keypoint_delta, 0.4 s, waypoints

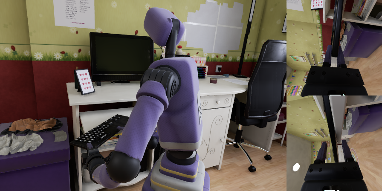R -98 439 851, -88 0 47, 0 100 0, 40. L -206 436 693, -46 0 89, 0 100 0, 13. Camera 1062, 1 27 96, 100 -6 0

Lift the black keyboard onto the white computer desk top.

R482500511500501499500501499 L500500500500485500500511500
